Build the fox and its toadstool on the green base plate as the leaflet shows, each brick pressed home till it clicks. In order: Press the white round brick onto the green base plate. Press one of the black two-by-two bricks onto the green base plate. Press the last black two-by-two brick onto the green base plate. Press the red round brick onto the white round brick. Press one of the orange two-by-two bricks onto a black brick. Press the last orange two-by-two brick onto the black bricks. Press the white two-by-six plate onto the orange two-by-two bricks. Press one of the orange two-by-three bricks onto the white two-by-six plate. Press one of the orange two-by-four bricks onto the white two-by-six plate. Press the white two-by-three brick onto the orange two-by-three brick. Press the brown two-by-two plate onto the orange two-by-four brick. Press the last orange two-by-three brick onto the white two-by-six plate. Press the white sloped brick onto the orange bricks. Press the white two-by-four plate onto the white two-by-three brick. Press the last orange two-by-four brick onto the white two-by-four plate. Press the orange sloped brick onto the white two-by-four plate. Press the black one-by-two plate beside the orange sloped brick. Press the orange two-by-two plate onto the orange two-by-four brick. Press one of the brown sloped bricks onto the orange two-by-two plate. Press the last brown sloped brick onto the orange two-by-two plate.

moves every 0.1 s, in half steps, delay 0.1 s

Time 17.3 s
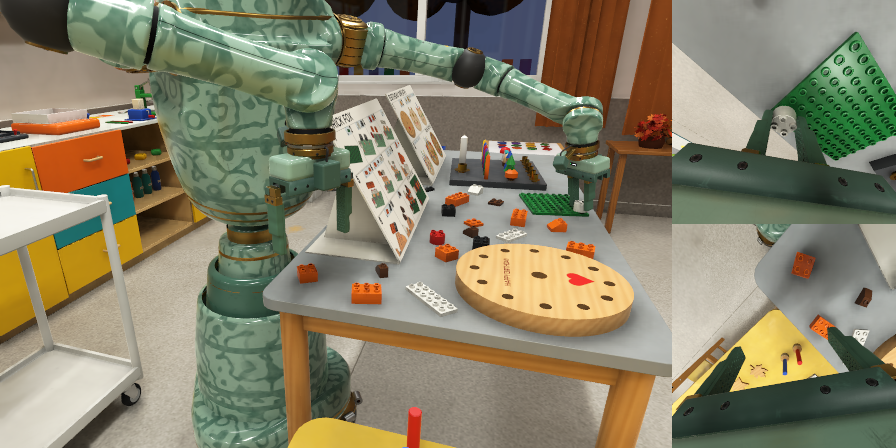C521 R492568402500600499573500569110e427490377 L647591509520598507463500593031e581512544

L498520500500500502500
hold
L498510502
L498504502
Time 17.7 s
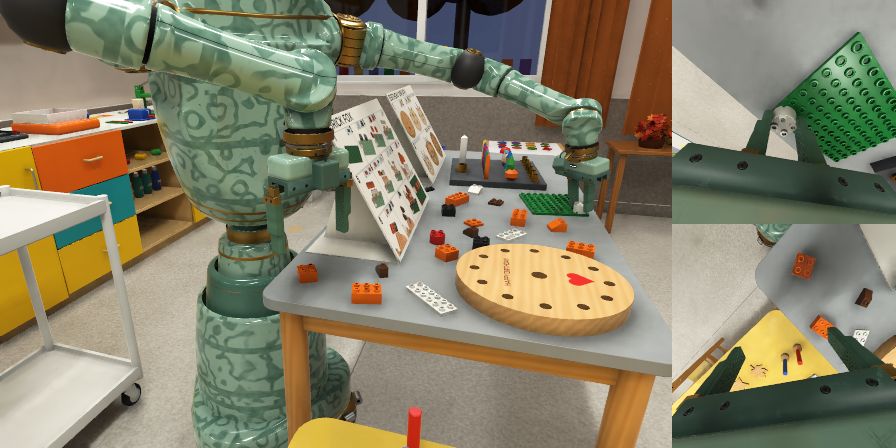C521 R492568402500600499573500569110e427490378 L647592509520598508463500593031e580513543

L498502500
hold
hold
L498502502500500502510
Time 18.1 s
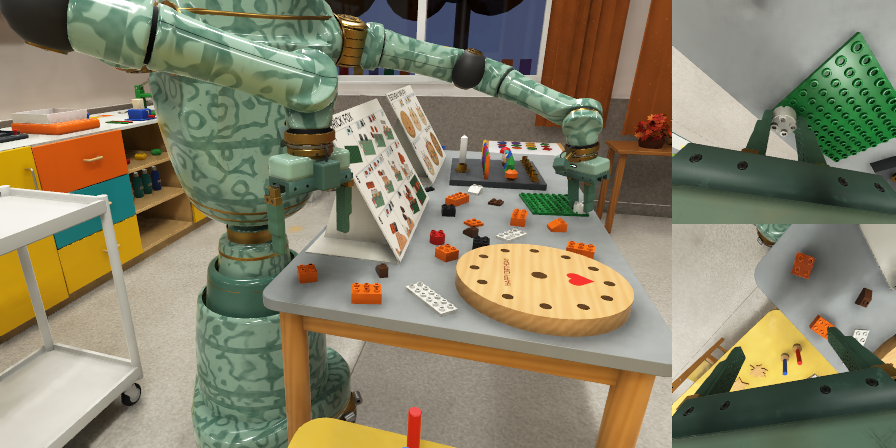C521 R492568402500600499573500569110e427490377 L647592509520598508463500593031e580513543

hold
hold
L498498500
hold
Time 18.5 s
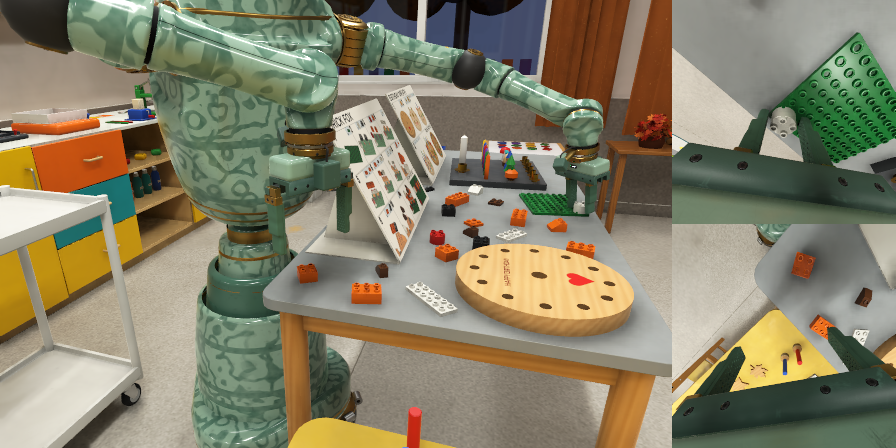C521 R492568402500600499573500569110e427490377 L647593509519598507463500593041e580513543

hold
hold
L500480500
L494462501500498500500
L463456504500486502500
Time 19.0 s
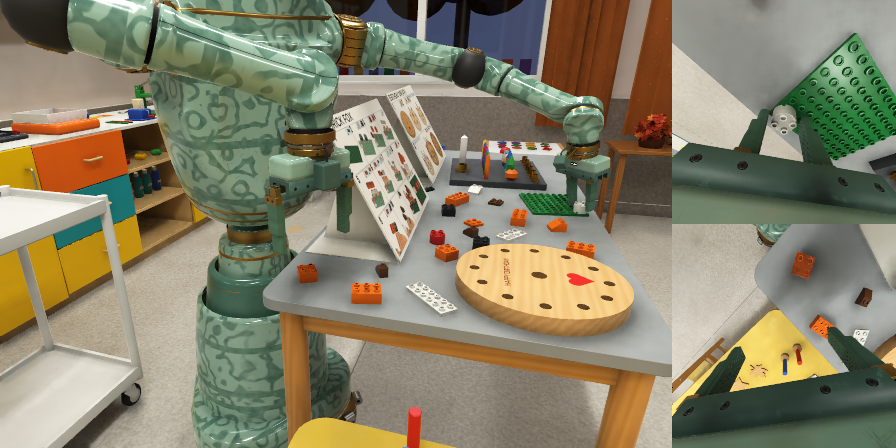C521 R492568402500600499573500569110e427490377 L647590509519598507463500593041e581512544

L432462504497472504507
L414476505497464506500
L404490505497464508500
L400498504497464508500
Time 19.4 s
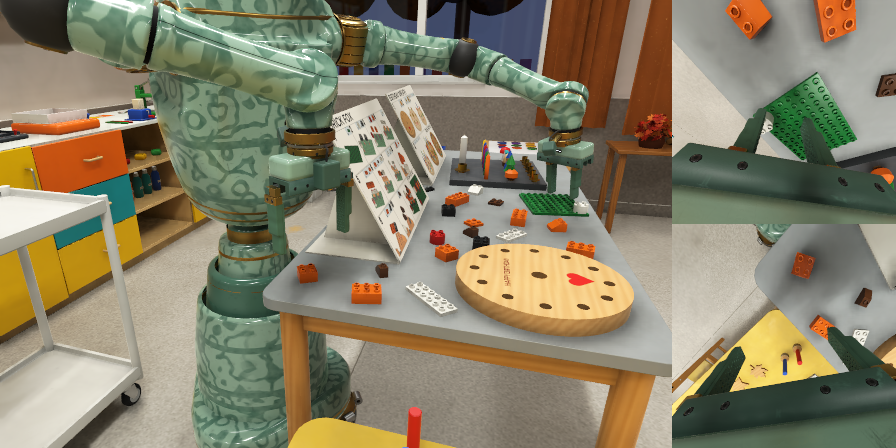C521 R492568402500600499573500569110e427490377 L635584510516598509448501585048e580506555

L400500504495462507500
L400498504495462507500
L400498504495464507500
L402500503495464507500
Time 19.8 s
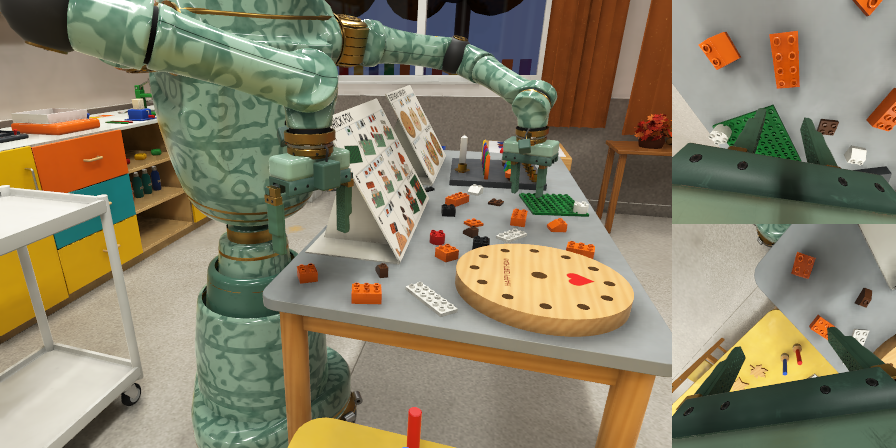C521 R492568402500600500573500569110e427490377 L611583511509599509425501566048e577504566

L402500503493462507500
L400500502493462507500
L400498502493464505500
L402500503493464505500
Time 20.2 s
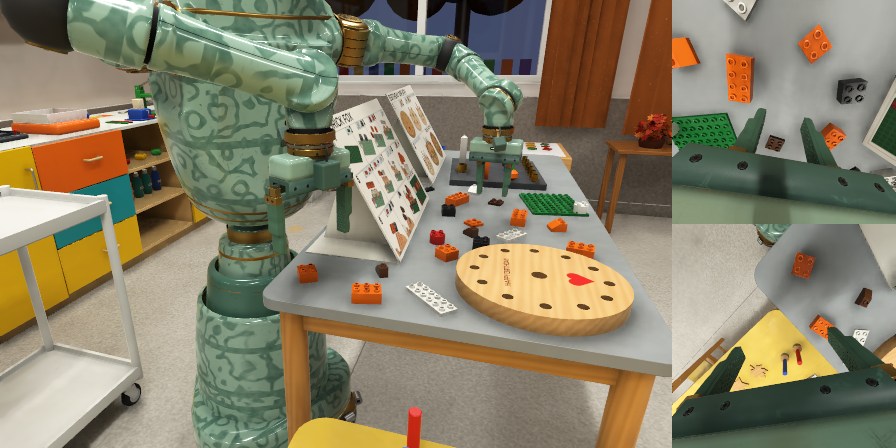C521 R492568402500600499573500569110e427490377 L590583511503600505410501543048e573504573

L404500503493464505500
L416502501495468503500
L431506502495474503500
L457510501495484503500
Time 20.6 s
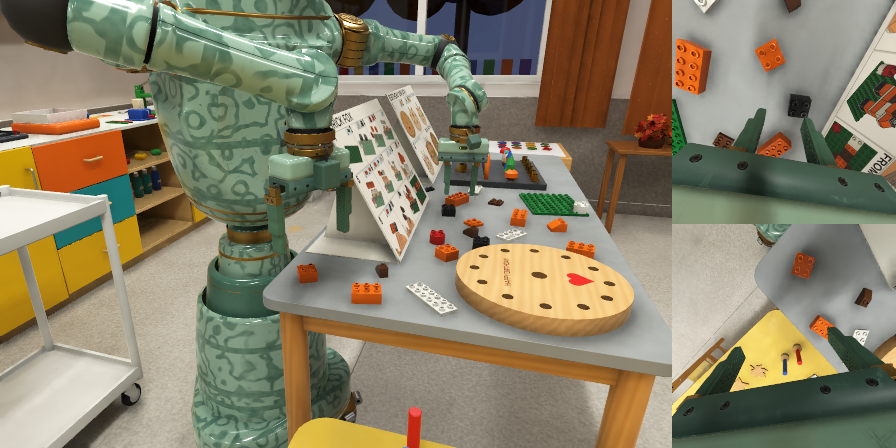C521 R492568402500600499573500569110e427490377 L572584511501600501402501520048e571503578

L482508501498492502500
L494506501
hold
hold
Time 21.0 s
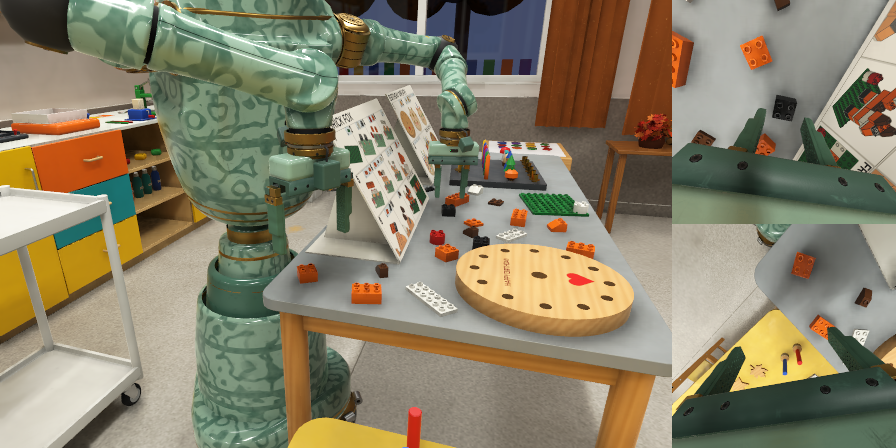C521 R492568402500600499573500569110e427490377 L568585511500600500401500514048e570504579

hold
L500514500
L498532498500498500500
L498538498
L500536500
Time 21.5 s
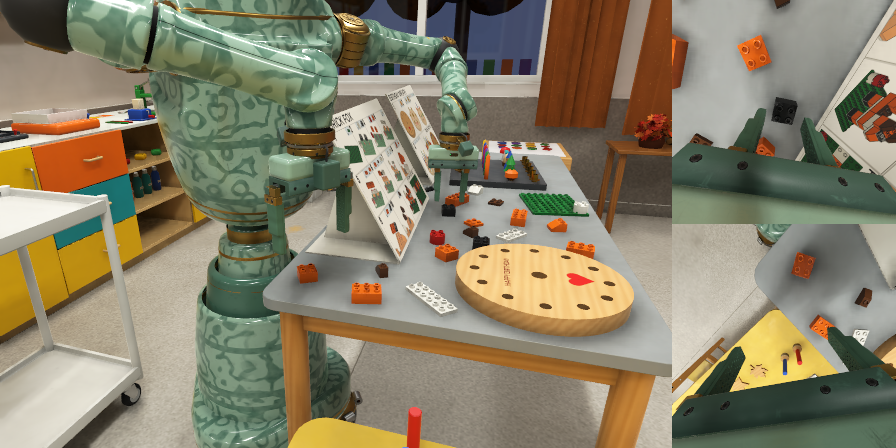C521 R492568402500600499573500569110e427490377 L568589511500600500401500514048e571505577

L500524502
L500512502
hold
hold
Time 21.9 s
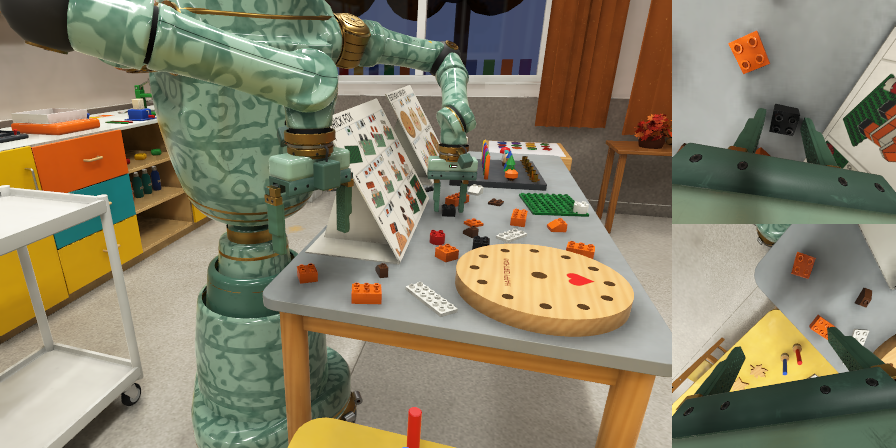C521 R492568402500600499573500569110e427490377 L568594511500600500401500513048e571507576

hold
L498500500500500500460
L498500500500500500460
L500500502500500500460
L500498502500500500490
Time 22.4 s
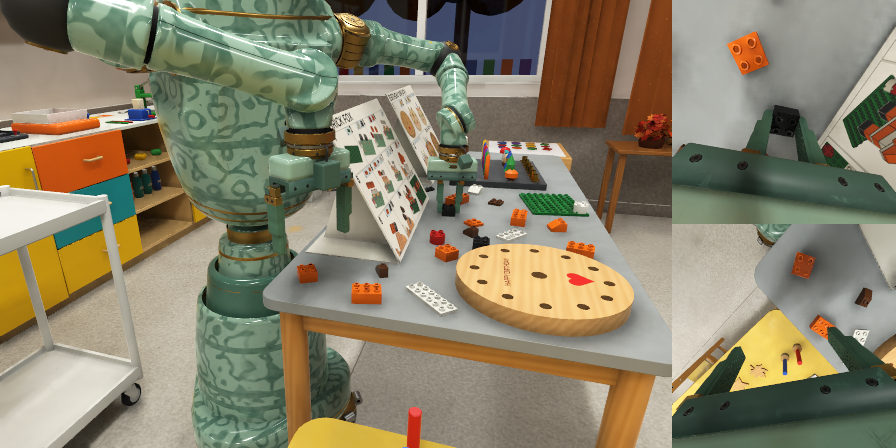C521 R492568402500600499573500569110e427490377 L568594511500600500401500513030e572507575

L500498500500500500490
L500498500500500500490
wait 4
L504482501
L514468502
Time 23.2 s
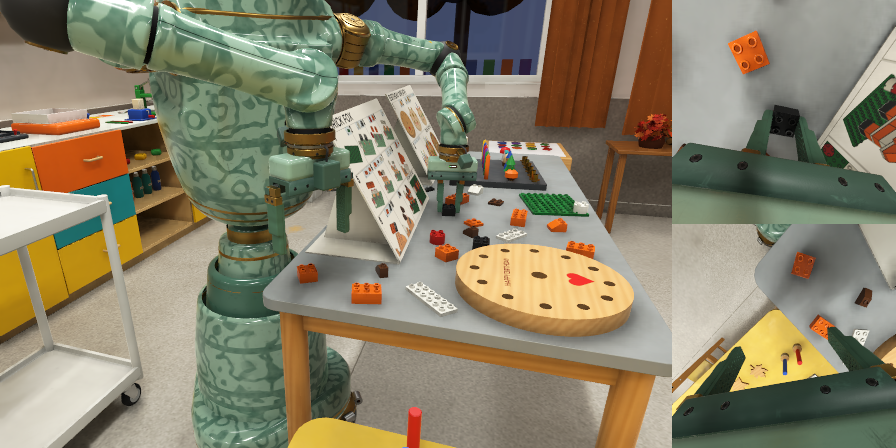C521 R492568402500600499573500569110e427490377 L568594511500600500401500513030e571507576

L546468506
L581478510
L600488512
L603494512
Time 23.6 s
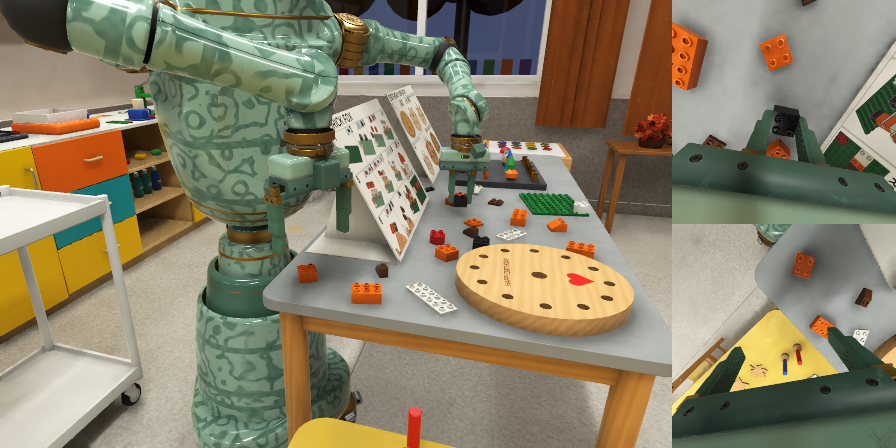C521 R492568402500600499573500569110e427490378 L577588512500600500401500513030e571504578

L603498512500502498500e509496485
L605496513e512498478
L605496513e515500472
L603498514e516508468
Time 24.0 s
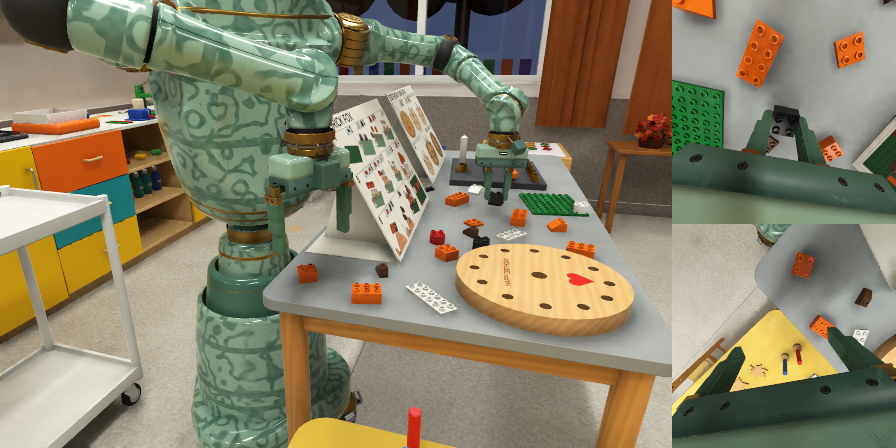C521 R492568402500600499573500569110e427490378 L600588515499600500401499514030e572503575

L603498512
L599498514
L587502512
L572506509
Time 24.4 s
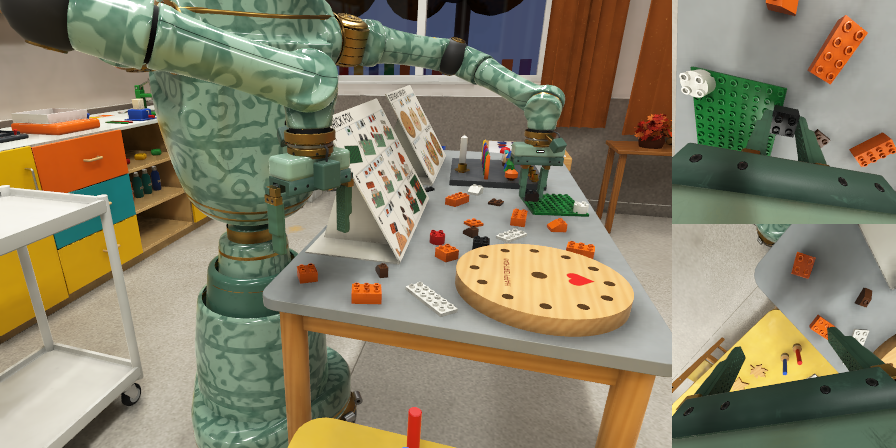C521 R492568402500600499573500569110e427490378 L619587518499600500401499514030e576506567

L544510504
L518510501
hold
L500502502
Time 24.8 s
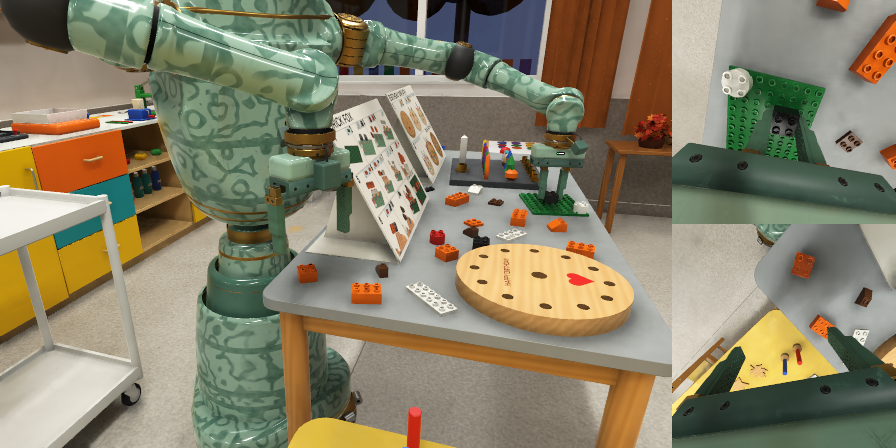C521 R492568402500600499573500569110e427490378 L632589519500600500401500514030e578508560

hold
hold
L498502500
L498506502
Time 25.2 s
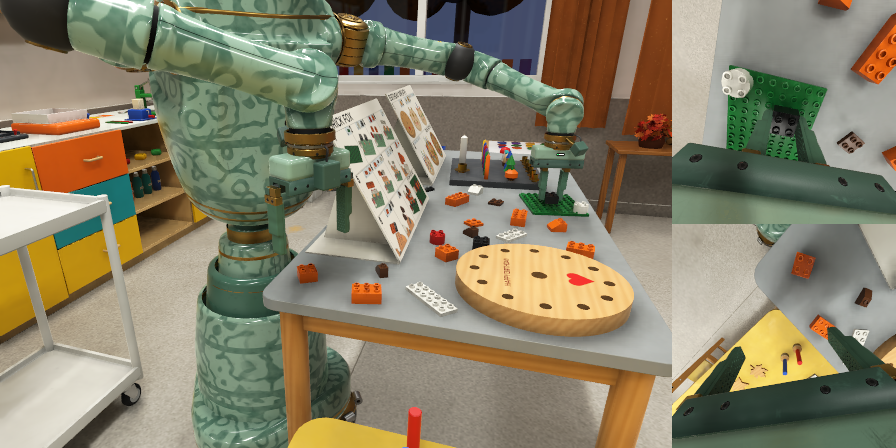C521 R492568402500600499573500569110e427490378 L632589519500600500401500514030e578508560

L500508502
L500508500
L498508500
L498508500
